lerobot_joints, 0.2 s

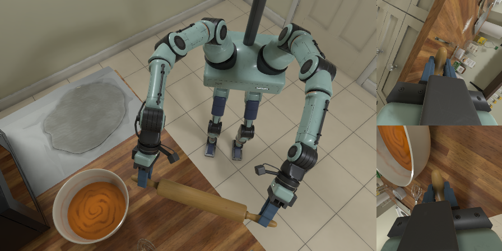R joints 19 49 35 46 -56 58 108, 648 -327 92, 51 -10 -86, -84 16 -52, 25. L joints -7 56 4 46 0 26 70, 719 55 90, 72 -36 -60, 60 -11 79, 24. Torso joints 326. Camera 939 -150 955, -51 -6 -86, -13 99 1
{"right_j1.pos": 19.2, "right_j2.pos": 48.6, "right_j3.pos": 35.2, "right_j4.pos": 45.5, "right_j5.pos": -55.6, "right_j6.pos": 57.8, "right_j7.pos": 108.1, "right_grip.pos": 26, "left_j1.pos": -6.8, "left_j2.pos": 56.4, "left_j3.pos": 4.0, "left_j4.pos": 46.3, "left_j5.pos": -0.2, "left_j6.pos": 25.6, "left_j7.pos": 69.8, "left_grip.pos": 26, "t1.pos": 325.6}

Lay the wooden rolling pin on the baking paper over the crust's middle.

{"right_j1.pos": 26.2, "right_j2.pos": 42.3, "right_j3.pos": 35.6, "right_j4.pos": 55.7, "right_j5.pos": -53.6, "right_j6.pos": 53.8, "right_j7.pos": 109.3, "right_grip.pos": 0, "left_j1.pos": -11.3, "left_j2.pos": 52.9, "left_j3.pos": 1.3, "left_j4.pos": 55.4, "left_j5.pos": -0.9, "left_j6.pos": 20.0, "left_j7.pos": 72.6, "left_grip.pos": 0, "t1.pos": 325.8}
